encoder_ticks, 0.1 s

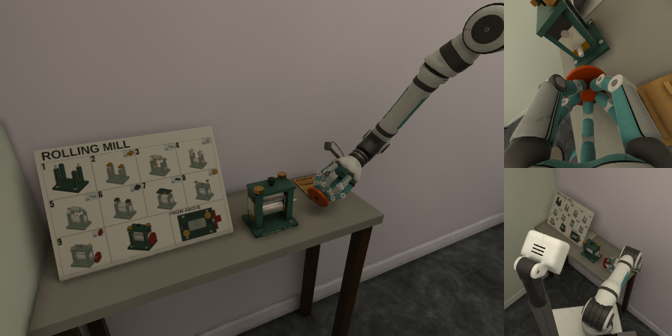R joints 36 83 69 81 59 38, 675 -188 866, 60 61 -52, -43 -30 -85, 20, tips 0 -18 146, 18 -6 146, 11 15 146, -10 14 146, -17 -6 146. Torso joints 870. Base. Camera 684 638 1364, 23 -86 -46, -97 -26 0
2461,2997,2837,2972,2719,2477,20,0,-18,146,18,-6,146,11,15,146,-10,14,146,-17,-6,146,870,0,0,2048

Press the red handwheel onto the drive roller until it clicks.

2467,3045,2822,3092,2777,2407,6,0,-2,136,-5,3,131,-4,-5,130,5,-6,130,5,1,132,870,0,0,2048
